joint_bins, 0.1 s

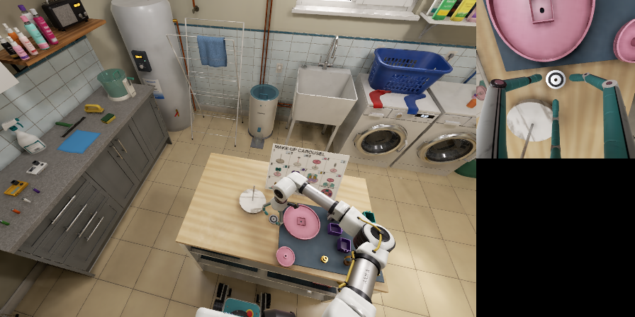R joints 76 36 -89 88 -102 82 89, 528 -101 53, 0 0 -100, -81 59 0, 67, tips 0 -40 200, 35 20 199, -35 20 200. Torso joints 452. Base. Camera 56 7 1111, 61 12 -78, 19 -98 0

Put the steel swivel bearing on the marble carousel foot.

128 128 128 128 128 128 128 99 128 128 128 128 128 128 128 128 128 128 128 128 128
